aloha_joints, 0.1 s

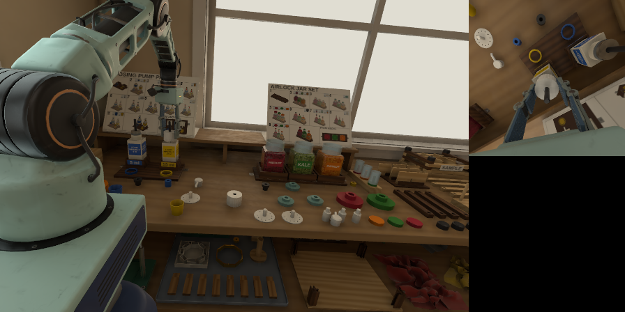R joints 9 54 18 58 -16 70 -154, 675 -8 1028, 0 -1 -100, 32 95 -1, 50. Torso joints 443. Base. Camera -259 -239 1289, 94 -4 -35, -2 -100 8
[0.157, 0.948, 0.308, 1.021, -0.273, 1.213, -2.688, 0.36, 0.443, 0.000, 0.000, 0.000]

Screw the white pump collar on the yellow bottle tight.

[0.154, 0.947, 0.304, 1.021, -0.270, 1.213, -2.670, 0.29, 0.443, 0.000, 0.000, 0.000]
